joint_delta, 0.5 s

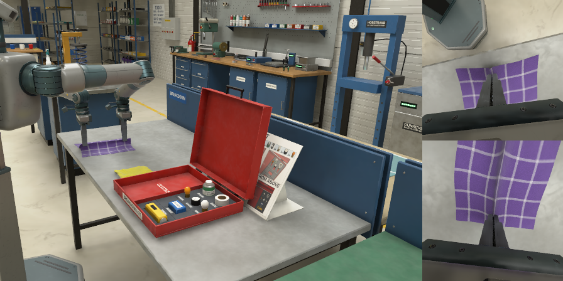R joints 92 26 -118 88 -87 63 -80, 646 -158 859, 0 0 -100, 63 78 0, 2. L joints 78 14 -101 109 -106 81 -122, 477 -21 860, 0 0 -100, 63 77 0, 2. Torso joints 760. Base. Camera -1022 -1390 1513, 88 37 -31, 39 -92 2

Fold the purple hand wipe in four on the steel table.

R565540522564531551507501 L557486547538571544535501 B500500500
